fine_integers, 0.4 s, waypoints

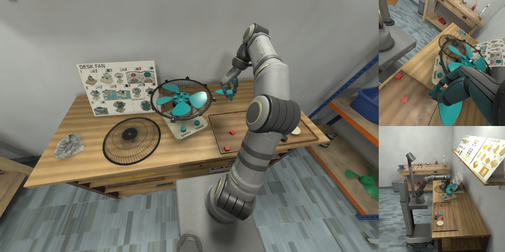R 438 -102 241, -19 -29 -94, 7 95 -31, 4, tips 15 27 105, 18 49 106, 5 38 53. Base. Head -9 53. Camera 13 147 607, 60 -9 -79, -15 -99 0
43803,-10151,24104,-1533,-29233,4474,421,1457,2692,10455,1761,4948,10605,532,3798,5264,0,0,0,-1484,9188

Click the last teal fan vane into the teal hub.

48187,-2516,25506,-5710,-29410,2438,0,1964,4392,9855,1660,3148,9805,533,3801,5255,2,1,0,-1489,9183
